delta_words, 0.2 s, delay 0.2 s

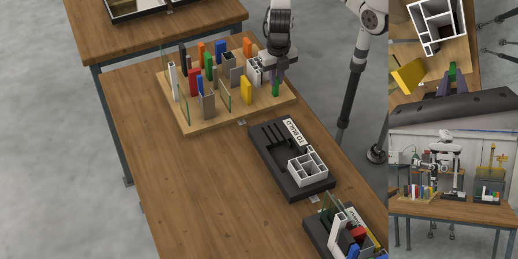R 173 1008 1090, 0 100 0, 94 0 34, 14. Base. Camera 1071, -6 74 67, 100 8 0

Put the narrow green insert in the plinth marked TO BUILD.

R right 7 up 56 near 28 tipaway 0 close 14 B500500500
